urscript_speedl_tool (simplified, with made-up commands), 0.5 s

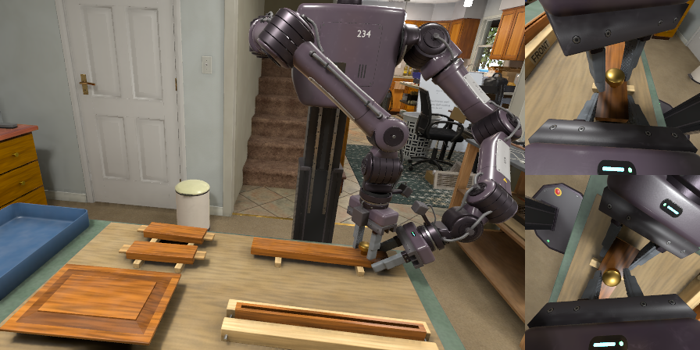R 269 431 652, 0 100 0, 45 0 -90, 38. L 300 460 651, -81 57 9, 12 0 99, 49. Base. Camera 495, 2 36 93, 100 -5 0

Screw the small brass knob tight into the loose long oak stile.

right: speedl(in_tool([0.000, 0.000, 0.001, 0.00, -0.01, -0.86]), a=5)
right: rq_move(199)
left: speedl(in_tool([0.000, 0.000, 0.000, 0.00, 0.00, 0.00]), a=5)
left: rq_move(165)
set_base([0.000, 0.000, 0.000])
